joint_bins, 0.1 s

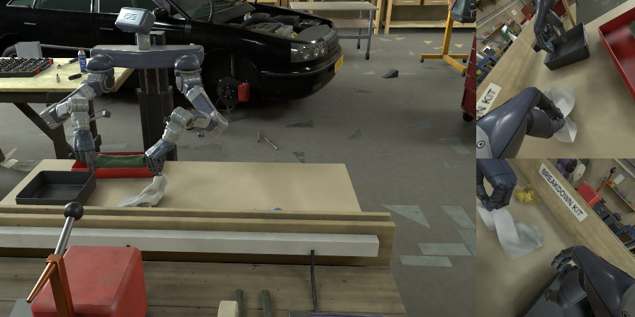R joints 25 75 -62 74 55 -76 17, 632 -97 960, 0 0 -100, 92 39 0, 44, tips 15 17 124, 24 76 125, 6 76 125, -10 41 66, -22 39 59. L joints 28 68 -48 62 72 -84 -40, 619 151 929, 0 0 -100, -50 87 0, 0, tips 17 -38 125, 23 -50 126, 6 -47 126, -10 -42 56, -22 -41 51. Torso joints 519. Base. Camera 2222 551 1744, -90 -5 -43, -5 100 -1

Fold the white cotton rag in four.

124 128 125 127 127 130 133 118 128 128 128 128 128 128 128 128 128 128 128 128 128 128 128 128 128 128 128 128 128 128 0 128 128 128 128 128 128 128 128 128 128 128 128 128 128 128 128 128 128 128
